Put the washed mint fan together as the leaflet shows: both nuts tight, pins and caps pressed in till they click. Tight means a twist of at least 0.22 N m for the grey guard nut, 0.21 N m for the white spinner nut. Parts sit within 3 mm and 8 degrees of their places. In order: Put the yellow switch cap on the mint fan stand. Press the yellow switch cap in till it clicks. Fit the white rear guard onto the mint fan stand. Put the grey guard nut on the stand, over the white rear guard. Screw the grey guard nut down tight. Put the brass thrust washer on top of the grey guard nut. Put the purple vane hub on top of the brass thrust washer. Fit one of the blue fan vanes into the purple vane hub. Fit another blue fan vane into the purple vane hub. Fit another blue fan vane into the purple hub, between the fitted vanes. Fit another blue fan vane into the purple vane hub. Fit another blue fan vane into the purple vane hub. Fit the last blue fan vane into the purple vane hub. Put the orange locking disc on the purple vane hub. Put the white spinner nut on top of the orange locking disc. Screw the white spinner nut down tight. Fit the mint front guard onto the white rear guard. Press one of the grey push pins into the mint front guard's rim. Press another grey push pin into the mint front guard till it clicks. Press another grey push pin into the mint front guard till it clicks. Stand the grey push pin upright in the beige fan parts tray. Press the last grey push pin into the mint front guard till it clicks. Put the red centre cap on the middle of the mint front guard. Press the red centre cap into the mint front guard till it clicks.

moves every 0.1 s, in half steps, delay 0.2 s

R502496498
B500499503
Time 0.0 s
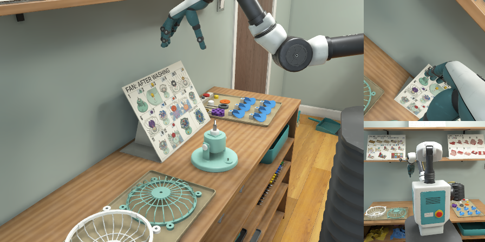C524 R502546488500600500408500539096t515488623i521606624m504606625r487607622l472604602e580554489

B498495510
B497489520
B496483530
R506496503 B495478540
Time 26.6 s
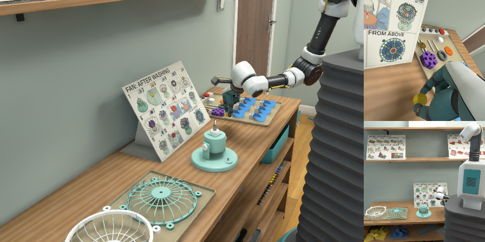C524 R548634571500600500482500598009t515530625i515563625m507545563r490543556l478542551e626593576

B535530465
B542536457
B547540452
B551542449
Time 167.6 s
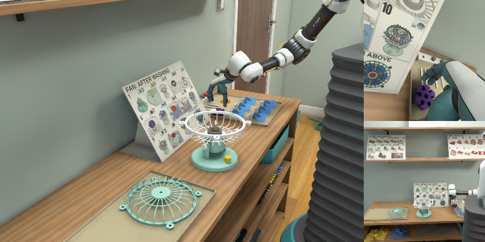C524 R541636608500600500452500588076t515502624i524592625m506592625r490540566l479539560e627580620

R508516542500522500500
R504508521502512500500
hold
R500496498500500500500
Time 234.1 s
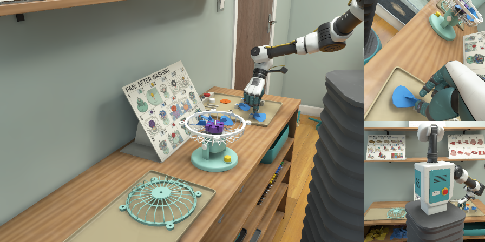C524 R582644598500600500447500415002t515535625i516559626m507543574r490540566l479539559e642560570

R501506496
hold
hold
hold
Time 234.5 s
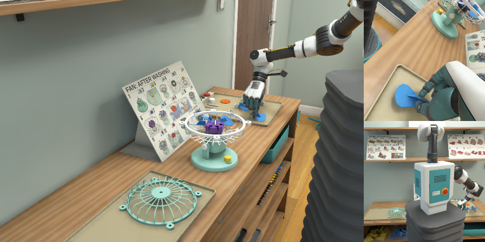C524 R582646598500600500447500415002t515535625i516559626m507543574r490540566l479539559e641561569

hold
hold
R502496498
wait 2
R500494498
hold
Rt500506500i501493500
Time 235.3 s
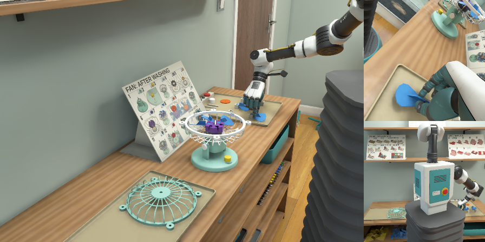C524 R583646598500600500447500415002t515535625i516559626m507543574r490540566l479539559e641561569

hold
Rt500506500i501493499
Rt501503499i501495499
Rt501507497i501492497m500500499r500500499l500500499
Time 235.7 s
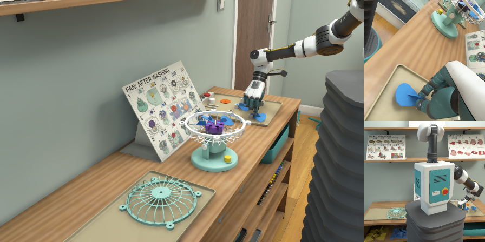C524 R583646598500600500447500415000t514538625i516554626m507543574r490540566l479539559e641561569

Rt502511496i502488496m500500497r500500497l501500497
Rt501509497i501492497
Rt501506498i501494498m500500497r500500497l501501497
Rm500500497r500500497
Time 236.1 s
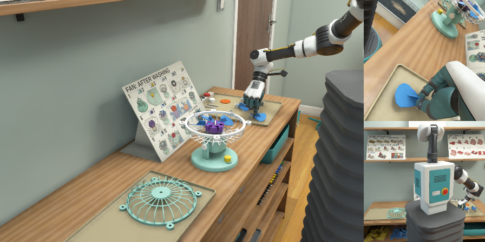C524 R583646598500600500447500415000t515539624i516552626m507544572r490540564l479539557e641561569

R501490496i501493498m500500497r500500497l500501498
R501484496m500500497
R501482496
R501484496m500501498r500501498l500501499
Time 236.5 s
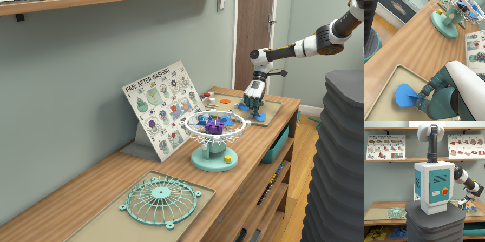C524 R583644598500600500447500415000t515539624i516553626m507544568r490540561l479540554e642560570

R500488498
hold
hold
hold
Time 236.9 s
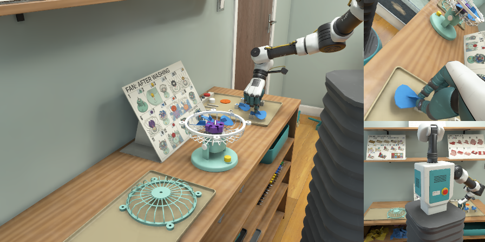C524 R583643598500600500447500415000t515539624i516552626m507545566r490541559l479541553e643559570

R500484498
R501472496
R497468493
R495470485
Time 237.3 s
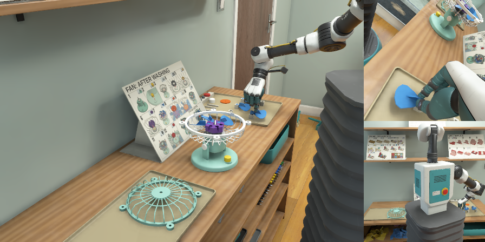C524 R583640598500600500447500415000t515539624i516552626m507545566r490541559l479541553e644557572

R486468469
R475462452502498498500
R464456432500496500500
R459452419500496500500
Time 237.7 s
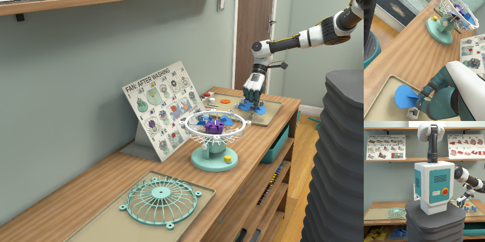C524 R580634593501600501448501415000t515539624i516552626m507545566r490541559l479541553e648551574

R455452414
R453452414500498500500t502507498i501494498
R454452412500496500500
R454452412
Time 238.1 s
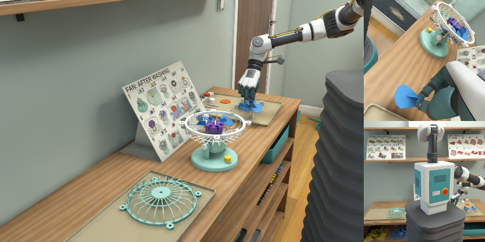C524 R569624574501600501450501413000t515539624i516552626m507545566r490541559l479541553e650547576

R454450412500496500500
R456448412498496502500
R457448414498494502500
R457448414500494500500
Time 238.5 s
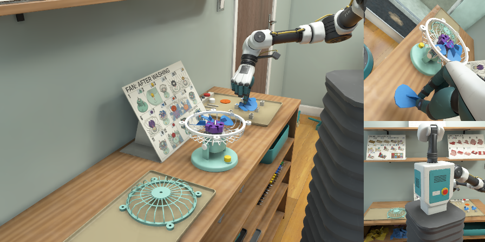C524 R561615558501600501452501412000t515539624i516552626m507545566r490541559l479541553e647553573

R458450411500494500500
R459456407500494500500
R457472404
R456486402
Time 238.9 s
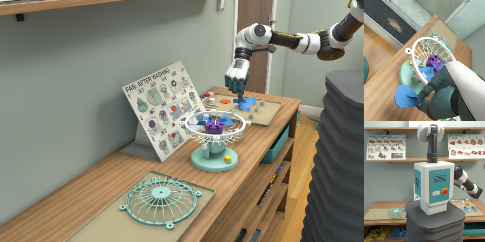C524 R551604537500600501457501410000t515539624i516552626m507545566r490541559l479541553e637570562

R456500400500498498500
R460508403
R464512414t501507498i501493498
R471514429502500500500t501509497i501492497m500500499r499501499
